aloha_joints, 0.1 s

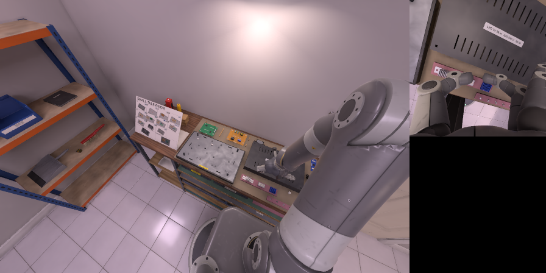R joints -7 25 -6 137 25 5 45, 485 10 970, 25 0 -97, 35 -93 9, 18, tips 0 -21 158, 30 123 159, 0 20 161, -30 125 156. Torso joints 880. Base. Head 28 52. Camera 6 191 1742, 54 29 -79, 47 -88 0
[-0.123, 0.436, -0.099, 2.395, 0.429, 0.083, 0.779, 0.12, 0.000, -0.021, 0.158, 0.030, 0.123, 0.159, 0.000, 0.020, 0.161, -0.030, 0.125, 0.156, 0.880, 0.000, 0.000, 0.000, 0.488, 0.907]

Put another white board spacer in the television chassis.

[-0.058, 0.485, -0.156, 2.394, 0.480, 0.054, 0.828, 0.12, 0.000, -0.021, 0.158, 0.030, 0.125, 0.157, 0.000, 0.020, 0.160, -0.030, 0.125, 0.156, 0.880, 0.000, 0.000, 0.000, 0.485, 0.907]
